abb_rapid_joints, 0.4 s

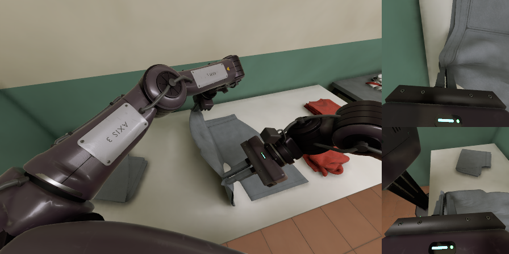R joints 90 61 -85 129 -56 39 53, 306 -44 263, -37 67 -65, 87 48 0, 6. L joints 98 -12 -132 30 -83 18 73, 662 131 163, 15 40 -90, -82 -46 -34, 3. Torso joints 736. Base. Head 14 49. Camera 133 18 644, 64 16 -75, 25 -97 0
T_ROB_R: MoveAbsJ [89.9,61.4,-84.8,129.3,-56.1,38.8,53.3], vmax, fine, tool0;
T_ROB_R: g_MoveTo 6.1;
T_ROB_L: MoveAbsJ [97.5,-12.2,-132.4,29.6,-83.2,17.8,72.7], vmax, fine, tool0;
T_ROB_L: g_MoveTo 3.0;
Set_torso [736.3];
Set_base [0.0,0.0,0.0];
Set_head [14.3,48.7];

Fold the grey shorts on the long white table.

T_ROB_R: MoveAbsJ [89.9,61.5,-84.9,129.1,-56.1,38.9,53.1], vmax, fine, tool0;
T_ROB_R: g_MoveTo 6.5;
T_ROB_L: MoveAbsJ [97.2,-12.8,-132.9,28.6,-83.3,18.2,72.4], vmax, fine, tool0;
T_ROB_L: g_MoveTo 1.1;
Set_base [2.5,-4.0,0.0];
